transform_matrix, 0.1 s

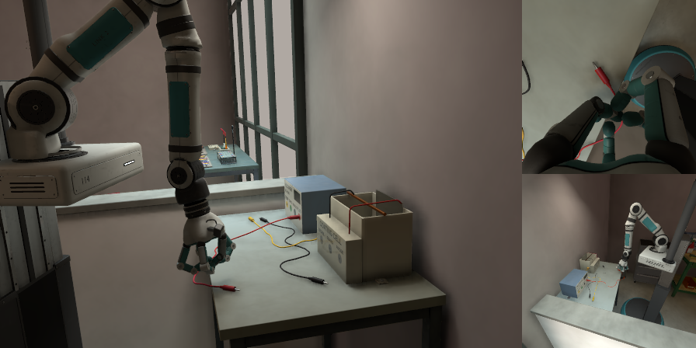R 373 102 37, 23 -6 -97, -94 23 -24, 35, tips 0 23 122, 17 -5 112, 16 22 108, -16 22 108, -17 -6 112. Base. Camera 649 -776 464, -17 96 -20, 99 16 -5
matrix: -0.237 -0.943 0.235 0.373 -0.971 0.231 -0.056 0.102 -0.001 -0.241 -0.970 0.037; gripper: 0.035; thumb: 0.000 0.023 0.122; index: 0.017 -0.005 0.112; middle: 0.016 0.022 0.108; ring: -0.016 0.022 0.108; little: -0.017 -0.006 0.112
base: 0.000 0.000 0.000

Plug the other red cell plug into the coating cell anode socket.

gripper: 0.038; thumb: 0.000 0.027 0.109; index: 0.012 -0.004 0.113; little: -0.012 -0.004 0.113
